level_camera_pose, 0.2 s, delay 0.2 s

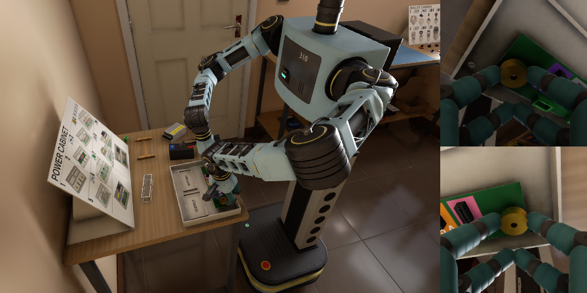R -12 690 733, 24 97 2, -8 0 100, 19, tips 19 -17 130, 19 18 131, -19 6 128, -19 -6 128. L 35 691 580, 14 97 20, -81 0 59, 18, tips 19 17 130, 19 -17 131, -19 -6 127, -19 6 127. Base. Camera 733, 1 64 77, 100 -2 0
R497673433524597502492500600019t500500500i500500500m500500500r500500500 L509673395514597520419500559018t500500500i500500500m500500500r500500500 B500500500

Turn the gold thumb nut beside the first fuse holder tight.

R497673433524597502492500600027t500495500i500505500m500505500r500496500 L509673395514597520419500558026t500505500i500496500m500495500r500505500
